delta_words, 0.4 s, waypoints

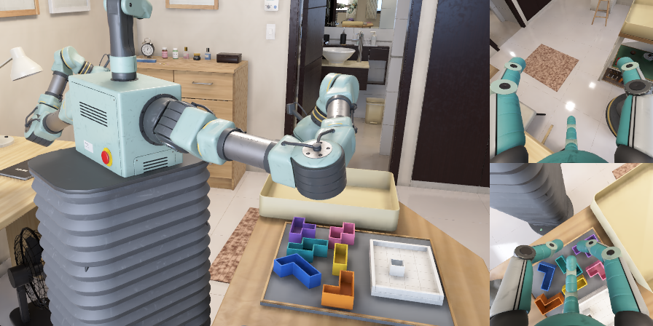R 132 424 1148, -37 88 31, 91 28 29, 24, tips 0 -23 147, 16 9 147, -16 9 147. L -445 383 1798, 79 56 26, 51 -35 -79, 142, tips 0 82 147, 71 -41 147, -71 -41 147. Base. Camera 655, 1 34 94, 100 -2 0

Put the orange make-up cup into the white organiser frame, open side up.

R right 33 down 30 near 80 tipnear 9 cw 9 tipright 5 close 20t500511496i488493494m511493494 L right 0 B500500500
